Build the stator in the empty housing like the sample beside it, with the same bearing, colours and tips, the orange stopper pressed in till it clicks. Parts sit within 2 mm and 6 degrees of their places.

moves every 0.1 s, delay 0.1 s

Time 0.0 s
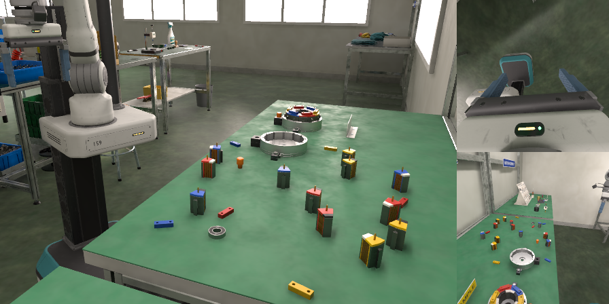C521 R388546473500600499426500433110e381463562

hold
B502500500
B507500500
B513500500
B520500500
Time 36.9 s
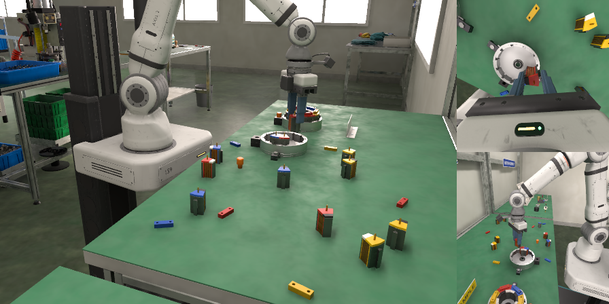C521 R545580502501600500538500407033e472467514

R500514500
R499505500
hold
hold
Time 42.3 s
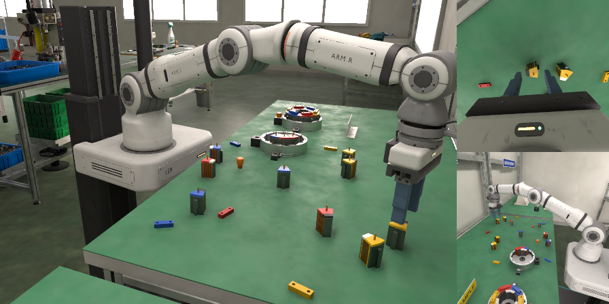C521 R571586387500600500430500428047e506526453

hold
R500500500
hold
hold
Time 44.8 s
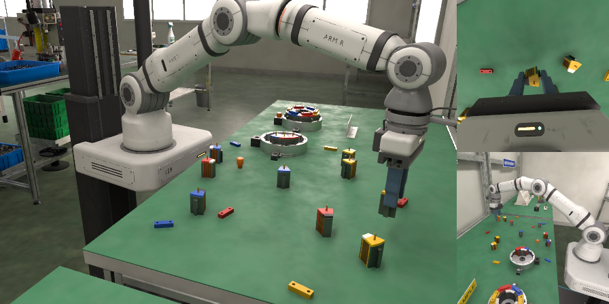C521 R569579402501600499447500415033e500501466

R486486567500473500500
R486495567501472501500
R486498567501472501500
R485499568501473501500
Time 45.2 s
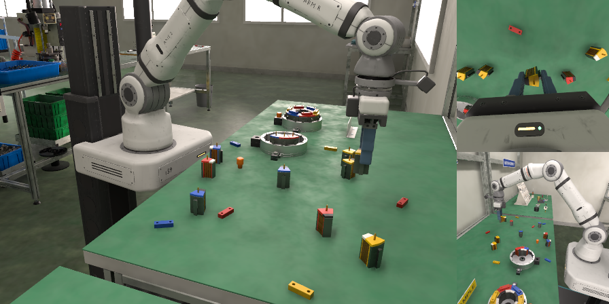C521 R564574429501600499482499402033e492484483

R485499568501473500500
R486499567500473500500
R486499566500473500500
R486498567501473500500
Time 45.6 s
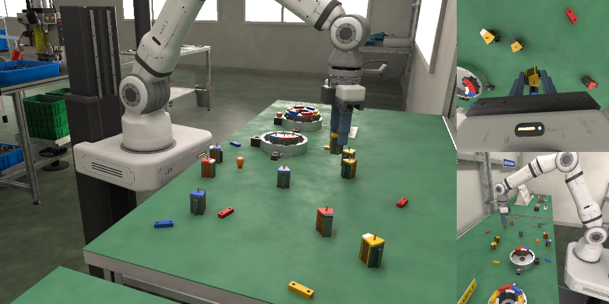C521 R558574457501600499521499402033e483474498

R486498567501473500500
R486499567500472501500
R487499566500473501500
R488499562501475500500
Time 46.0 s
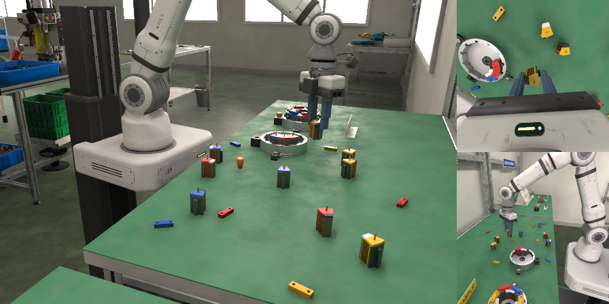C521 R554574481501600499552499415033e477469507

R489500554501478500500
R492505539501484500500
R496510525500490500500
R499519511500495500500
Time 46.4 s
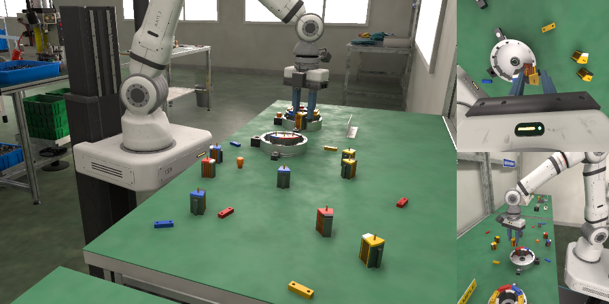C521 R550575504501600500576499435033e472467515

R499525504
R500522500
R500513500
R500505500
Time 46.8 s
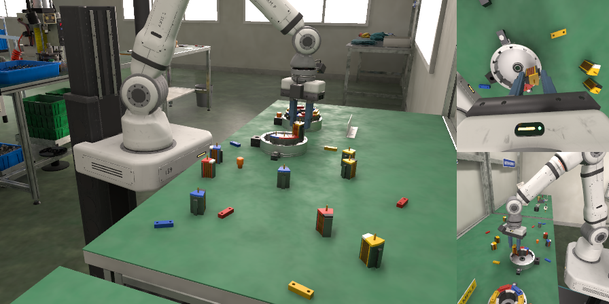C521 R549584506501600500579499438033e477468515

R500501500
hold
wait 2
R500501500
R499503499500499500500
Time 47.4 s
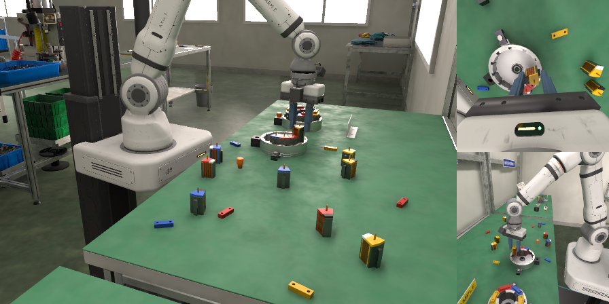C521 R549585506501600500579499438033e477468515

R499505499
R499508499
R501500500500500500500
R500500500
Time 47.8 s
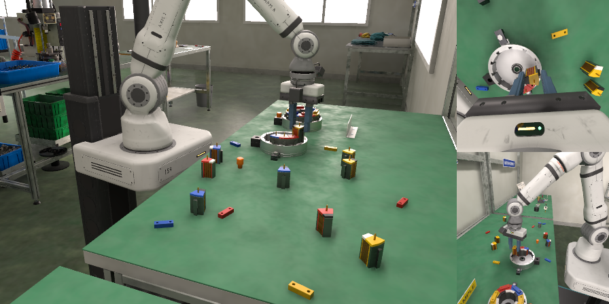C521 R549585506502600500579498439033e477468515

hold
hold
hold
hold
hold
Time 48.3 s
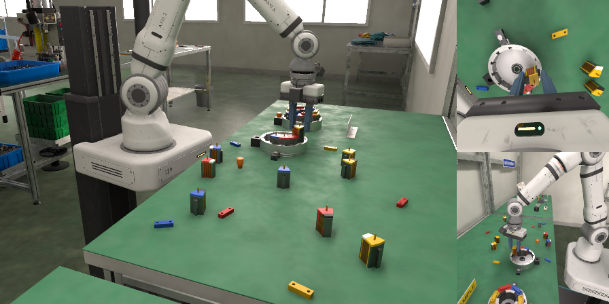C521 R549585506502600500579498439033e477468515

hold
R500501500500500501500
R500502500
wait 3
R500503499
R499503500
hold
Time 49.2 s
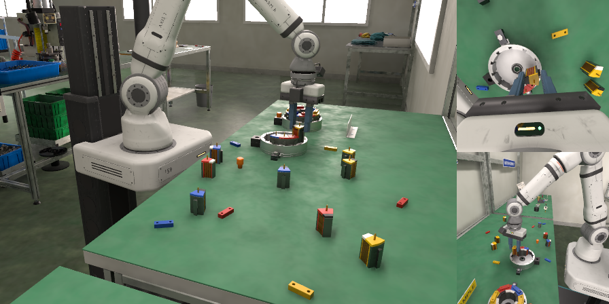C521 R549585506501600500579499439033e477468515

R500502501
hold
hold
R501503500
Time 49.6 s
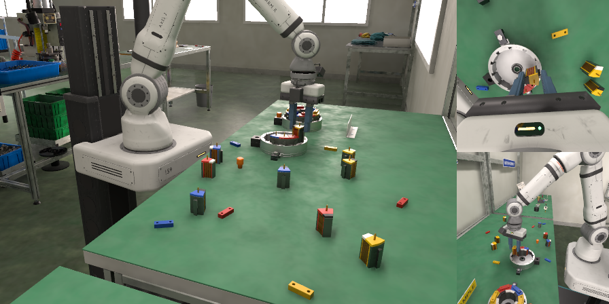C521 R549585506501600499579499439033e477469515

hold
R501502499
hold
R501503498
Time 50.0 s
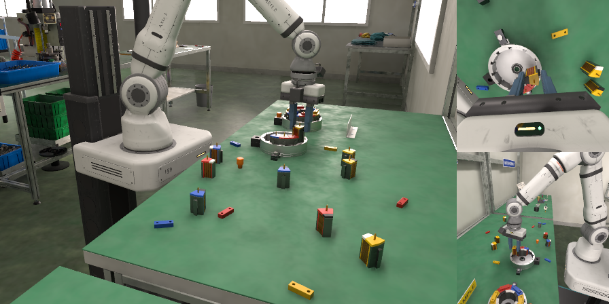C521 R549585506501600500579499439033e478469515

R499502498
R498502499
R500501500
R501500501
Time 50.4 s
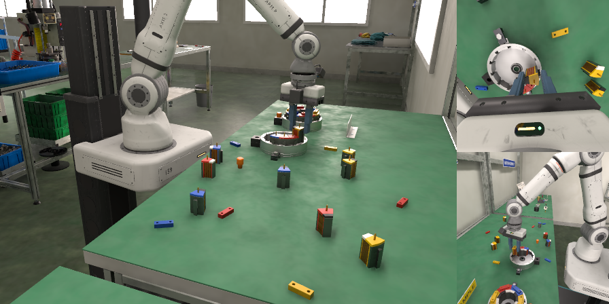C521 R549586506501600500579499439033e478469515

R501502500
R501503500
R500503500
R500503500
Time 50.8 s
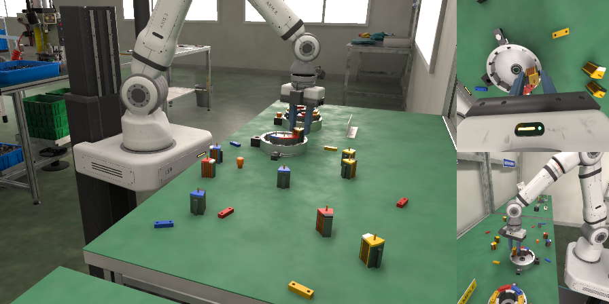C521 R549587506500600500579499439033e479469515

R500504500
R500504500
R500503500
R500503500
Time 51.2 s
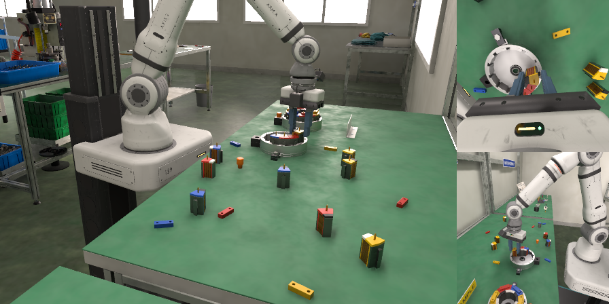C521 R549589506501600500579499439033e480470515

R500504500
R500504500
R500504500
R500503500
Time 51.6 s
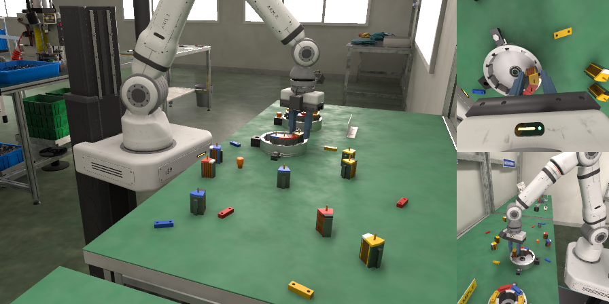C521 R549591506501600500579499439033e481470515

R500504500
R500503500
R500504500
R500505500501500501500
hold
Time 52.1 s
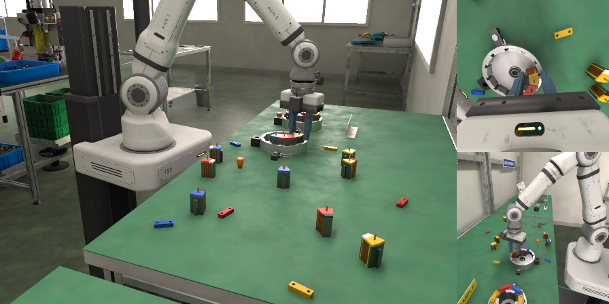C521 R549591506501600499579499439033e481470515

R499505500500500501500
R499504500
R499503500499500501500
hold
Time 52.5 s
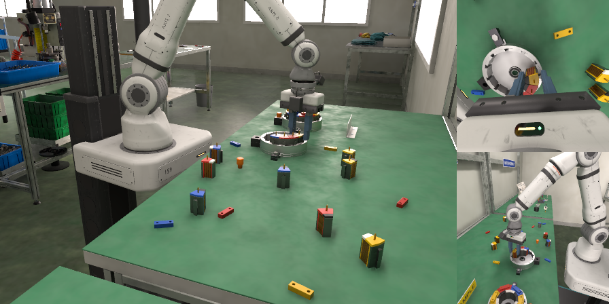C521 R549591506500600499579499439033e481470515

R500500500500500500500
hold
hold
hold
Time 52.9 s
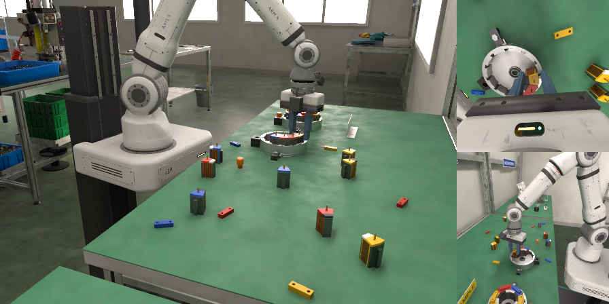C521 R549591506500600499579499439033e481470515

hold
R500500500500500500510
R500500500500500500507
hold
hold
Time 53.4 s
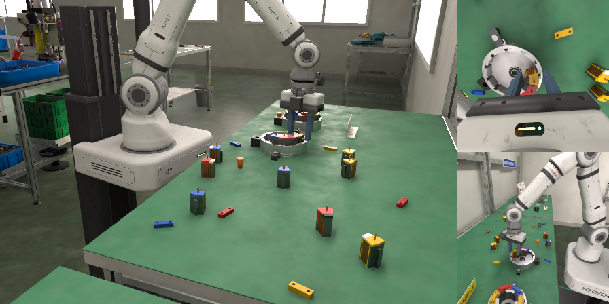C521 R549591506500600499579499439041e481470515

R500498500
R500493500
R500486499
R499477496500502500500
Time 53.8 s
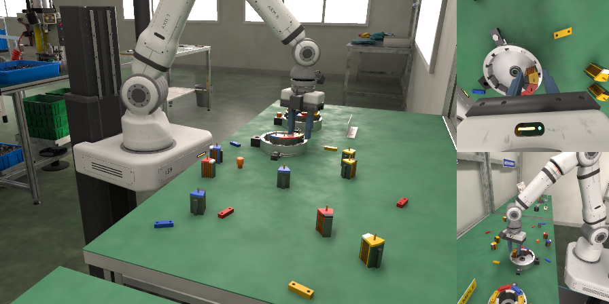C521 R549589506500600499579499439040e480470515

R496475489501506500500
R492483476501513500500
R487493461500520500507
R483499448500528500500
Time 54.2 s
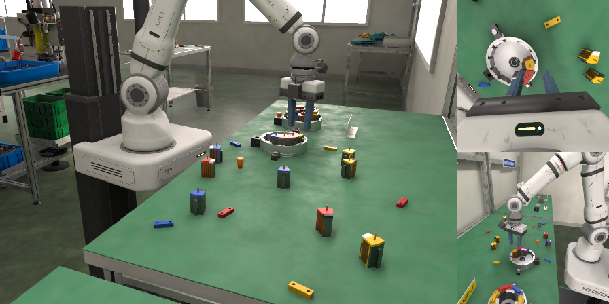C521 R547582499500600500571500429040e475468514

R480502440500532500500
R479505436500534500500
R479507435500534500500
R479507436500534500500
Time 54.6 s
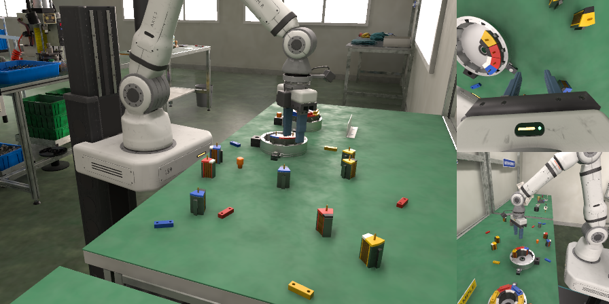C521 R537583472501600500527500404047e472468504

R480508441500532500500
R483507450499527500500
R487506463499520500500
R493503478499511500500
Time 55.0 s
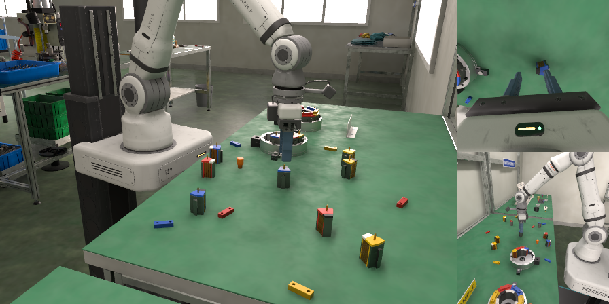C521 R530586453501600501492501400047e472469497

R497502490500505500500
hold
hold
hold
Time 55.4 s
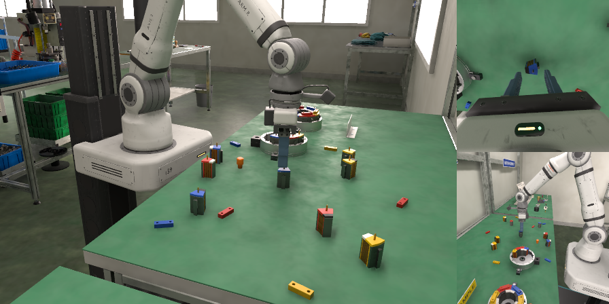C521 R529586449501600501485501401047e472470494

R500503501
R500508500499499501500
R500513500
R501515501499499500500
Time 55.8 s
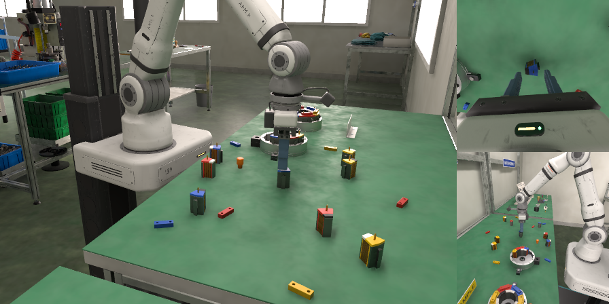C521 R529589449500600500486500401047e474471493

R500515501
R500512500
R500507500
R500503500500500500460
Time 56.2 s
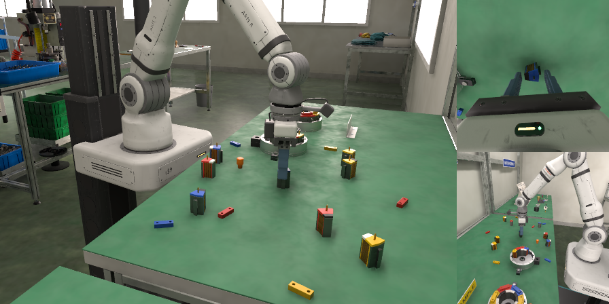C521 R529594449500600499486499401047e476472491

R499501500500500500460
R500501500500500500460
R500500500500500500465
hold
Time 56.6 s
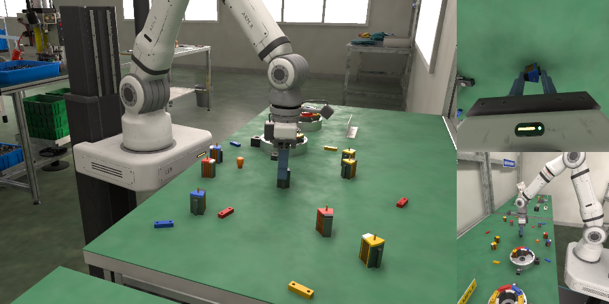C521 R529595449500600499486499401033e476472491

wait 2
R500496502
R500489505500502500500
R499475517500508500500
R499463530500515500500
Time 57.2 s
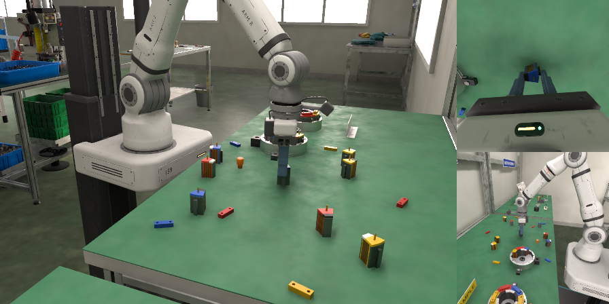C521 R529590452500600499482499402033e473470494

R499458547500523500500
R499461558500529500500
R498474566501533500500
R497486568501534500500
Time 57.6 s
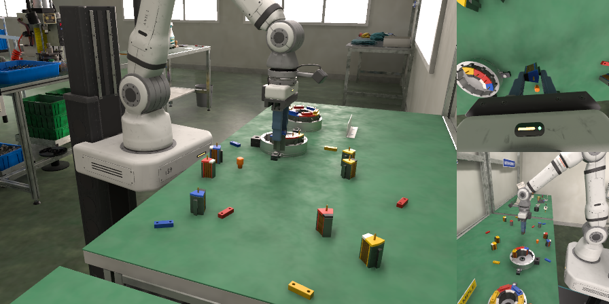C521 R529576474500600499446499416033e461464509

R497496568501534500500
R498499567500534499500
R498502560500530499500
R498505549501525500500
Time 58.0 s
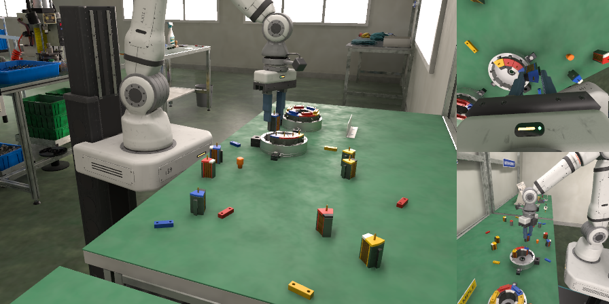C521 R528575501501600498414500448033e455462517

R499511532501516500500
R500517517501509500500
R500521506
R500520502
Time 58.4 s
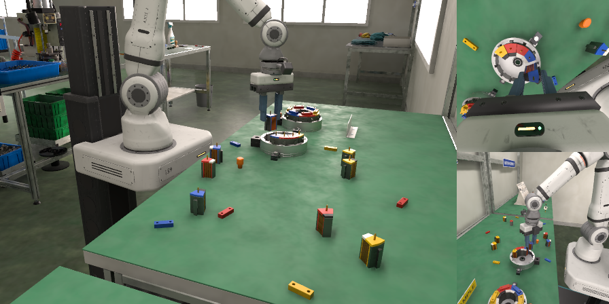C521 R528581510500600500407500463033e458463518

R501514500
R500508500
hold
hold
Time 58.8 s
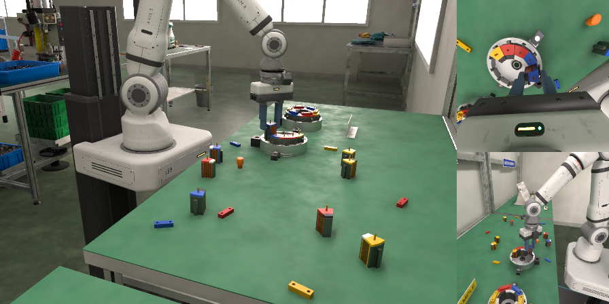C521 R529585510500600500407500463033e461463517

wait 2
R501500498
R501502498
R501504498
R500505500
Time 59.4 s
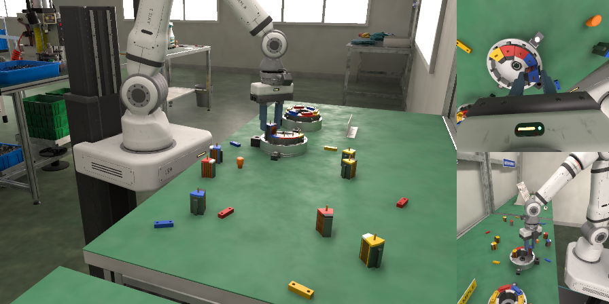C521 R529586509500600500407500462033e462463517

R500505500
R499504500
R499504500
R500504500
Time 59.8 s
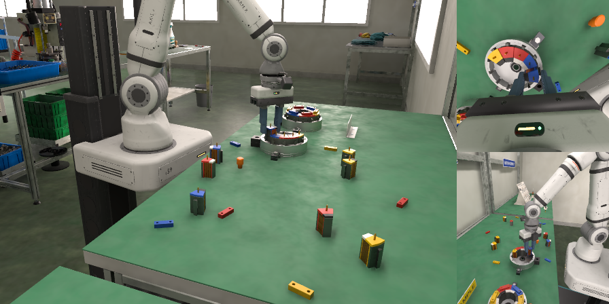C521 R529588509500600500407500462033e464464517

R500505500
R500505500
R500505500
R500505500
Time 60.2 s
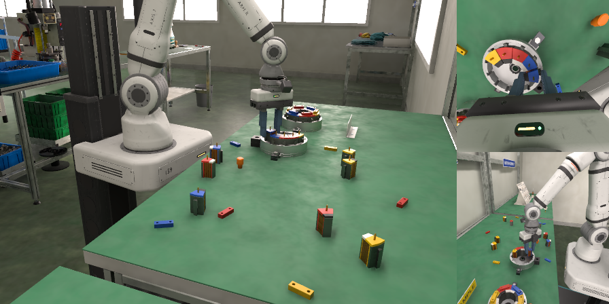C521 R529590509501600500407500462033e466464517

R500505500
R500503500
hold
hold
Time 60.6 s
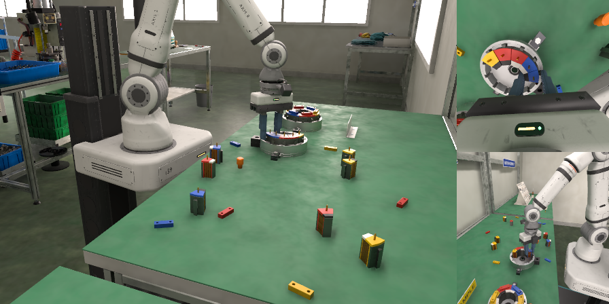C521 R529592509500600500407500462033e467465516

R500500500500500500510
R500500500500500500507
hold
hold
hold
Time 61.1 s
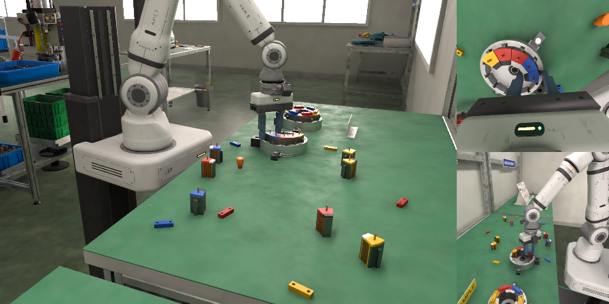C521 R529592509500600500407500462040e467465516

R499497500
R500494500
R500486500
R501479500
R503476496
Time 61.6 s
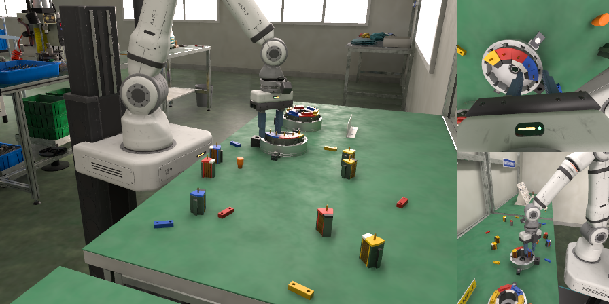C521 R529588509500600500407500462040e463464517

R509479491
R520488480500499500500
R530495469500498500507
R540500459500497500500
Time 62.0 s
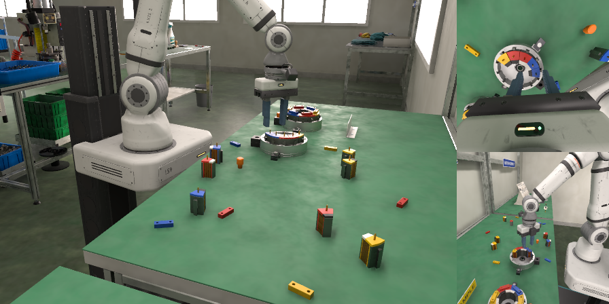C521 R533581505501600500408501462040e462464516

R545502454500497500500
R547504452500497500500
R547505451500497500500
R547507451499497500500
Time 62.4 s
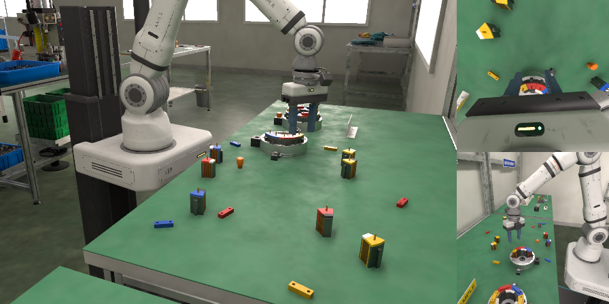C521 R552582484500600501409500458047e482471506

R545508453499497499500
R538508462
R529506471500498499500
R517504483
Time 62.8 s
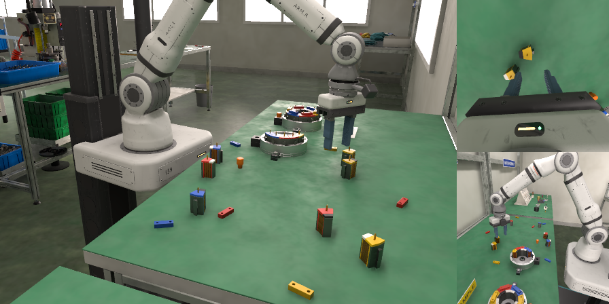C521 R567585468500600500411500455047e493479498

R508502492
R502500498
hold
hold
